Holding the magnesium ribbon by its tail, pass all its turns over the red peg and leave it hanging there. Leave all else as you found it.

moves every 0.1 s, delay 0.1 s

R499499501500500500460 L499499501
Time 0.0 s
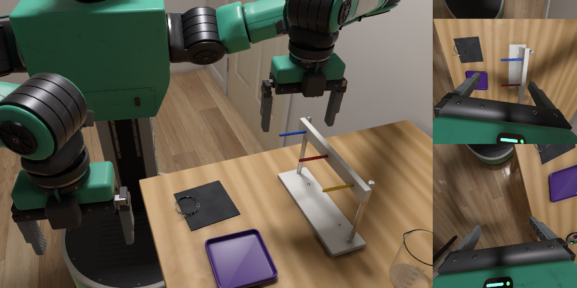C539 R456611331501600500599499514110e367570359 L539600387501600500599499514110e589563464

R500500503500502500460
R502501506500505500460
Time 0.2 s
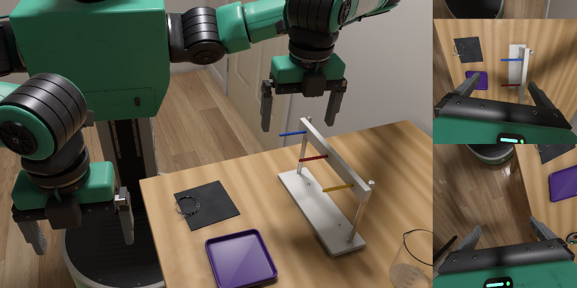C539 R456611331500600500599500514098e367570359 L539601387501600500599499514110e589563464

R505503511500510500460
R508505515500515500460
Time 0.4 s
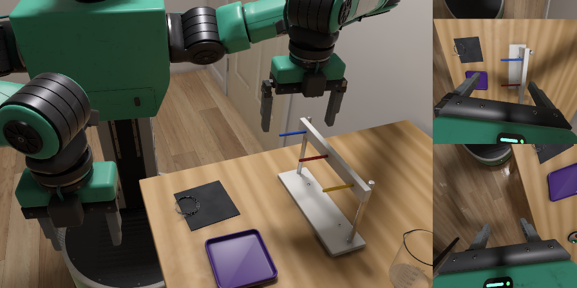C539 R457611333500600500600500509058e368570359 L539601387501600500599499514110e589563464

R509507517500518500470
R509507518500519500500
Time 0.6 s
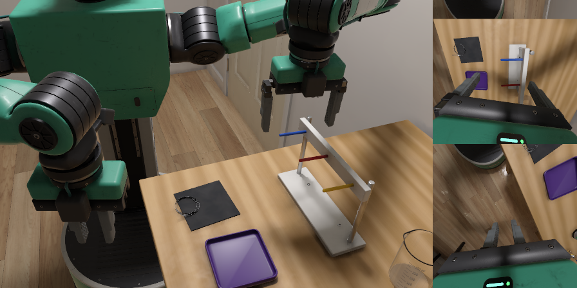C539 R459613336500600500600500496019e369570359 L539601387501600500599499514110e589563464

R509507518499518499500
R510507518499518499500
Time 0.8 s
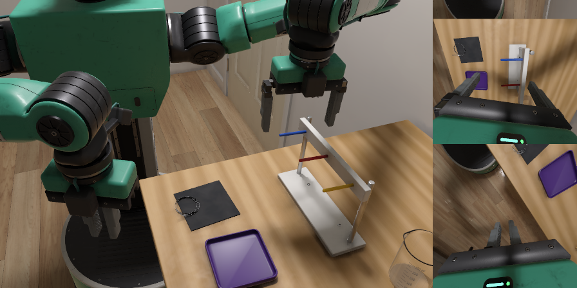C539 R461615340500600500598500482018e370570359 L539601387501600500599499514110e589563464

R510507518500519500500
R510507518500519500500
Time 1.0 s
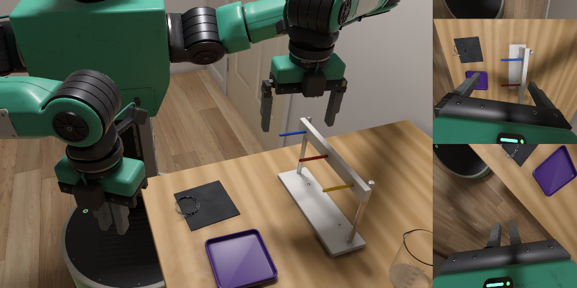C539 R464617344500600500594500465018e372570359 L539600387501600500599499514110e589563464

R510507518500518500500
R509506518500518500500
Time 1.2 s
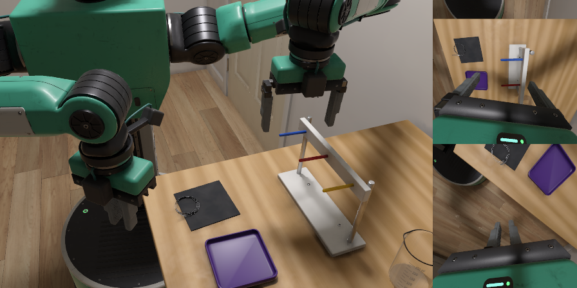C539 R466619348500600500588500453018e374570359 L539601387501600500599499514110e589563464

R509506518500518499500
R510507517500519499500
